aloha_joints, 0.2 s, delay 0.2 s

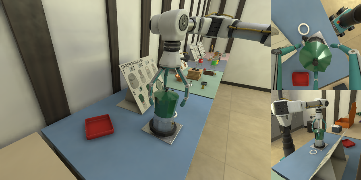R joints 106 31 -95 98 -81 89 133, 497 -34 159, 0 0 -100, -41 91 0, 124, tips 0 -68 199, 59 34 199, -59 34 199. Torso joints 286. Camera 373 439 419, 46 -78 -41, -86 -51 0
[1.846, 0.535, -1.665, 1.719, -1.416, 1.555, 2.327, 0.71, 0.000, -0.068, 0.199, 0.059, 0.034, 0.199, -0.059, 0.034, 0.199, 0.286]

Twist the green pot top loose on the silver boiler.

[1.843, 0.536, -1.666, 1.721, -1.419, 1.552, 2.329, 0.63, 0.000, -0.059, 0.199, 0.051, 0.029, 0.199, -0.051, 0.029, 0.199, 0.286]
